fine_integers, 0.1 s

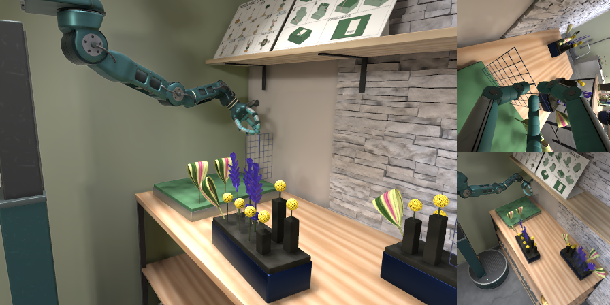R 721 -6 309, 12 -81 -58, -81 -42 41, 16, tips 0 -16 153, 14 8 153, -14 8 152. Base. Camera -79 -1056 489, 52 83 -21, 85 -53 1
72067,-619,30854,20452,-9804,6583,1562,0,-1638,15256,1373,793,15265,-1394,805,15246,0,0,0

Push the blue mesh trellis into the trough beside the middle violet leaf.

72219,-1836,29934,20462,-9796,6590,1606,0,-1649,15258,1416,787,15279,-1415,799,15268,-2,0,1
